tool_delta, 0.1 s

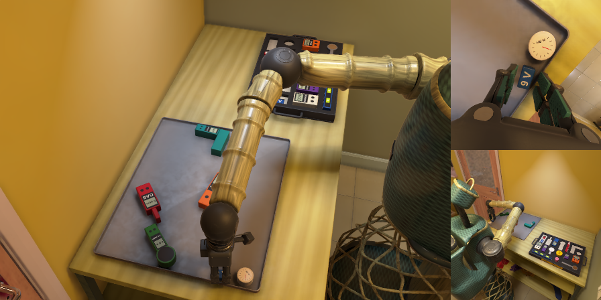R -14 1055 542, 0 100 0, 0 0 -100, 42. Base. Camera 1899, 0 73 68, 100 0 0

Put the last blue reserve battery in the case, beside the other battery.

R500500506 B500500500
